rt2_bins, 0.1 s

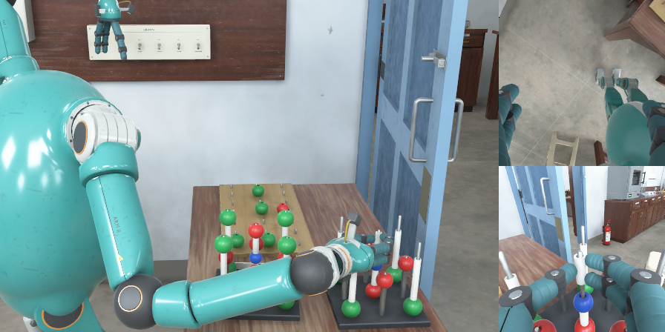R 382 -617 134, 96 23 -15, 24 -97 0, 7, tips 0 -14 146, 12 11 146, -12 10 147. L 294 326 389, 0 0 -100, 0 -100 0, 126, tips 0 75 145, 12 -74 147, -12 -74 147. Base. Camera -439 -1275 657, 58 74 -34, 79 -61 1

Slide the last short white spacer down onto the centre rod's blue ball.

0 128 128 127 128 128 128 240 128 126 128 128 130 128 128 130 128 128 128 128 128 128 128 0 128 128 128 128 128 128 128 128 128 128 128 128
